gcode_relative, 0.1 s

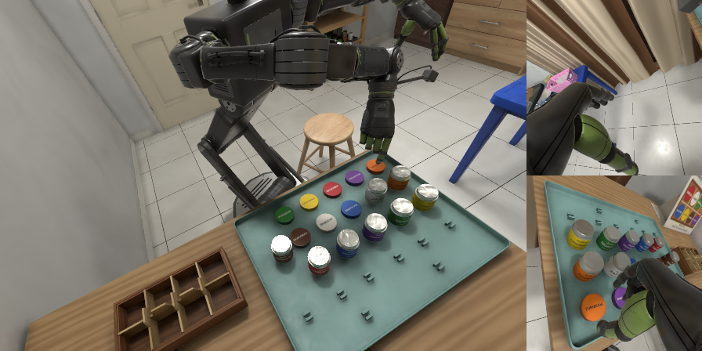R 476 -23 77, -1 0 -100, 40 -92 -1, 38, tips 15 10 124, 15 83 126, 6 44 74, -10 40 66, -22 39 60. L 437 281 208, 0 0 -100, -100 0 0, 96, tips 15 12 123, 21 -106 124, 4 -106 125, -13 -107 122, -28 -104 102. Base. Camera 607 -566 570, -52 45 -73, 77 62 -17

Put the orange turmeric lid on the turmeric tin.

T1 G91 G1 X0.8 Y0.4 Z-12.7 A0.0 B0.0 C0.0 S39.2
